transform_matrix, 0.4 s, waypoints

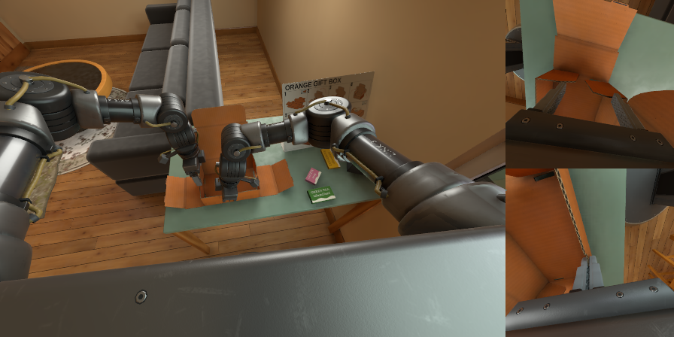R 405 65 65, -1 21 -98, -100 -6 0, 2. L 500 166 94, -5 -1 -100, 100 7 -5, 84. Base. Head -6 58. Camera 116 -8 708, 53 -5 -85, -10 -99 0
right matrix: 0.063 -0.998 -0.010 0.405 -0.975 -0.064 0.211 0.065 -0.211 -0.004 -0.977 0.065; gripper: 0.002
left matrix: -0.075 0.996 -0.050 0.500 0.997 0.074 -0.006 0.166 -0.002 -0.050 -0.999 0.094; gripper: 0.084
base: 0.000 0.000 0.000
head: -0.103 1.013

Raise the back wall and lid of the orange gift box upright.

right matrix: 0.056 -0.998 -0.009 0.406 -0.976 -0.057 0.210 0.066 -0.210 -0.003 -0.978 0.056; gripper: 0.000
left matrix: -0.075 0.996 -0.041 0.473 0.997 0.075 0.002 0.165 0.005 -0.040 -0.999 0.078
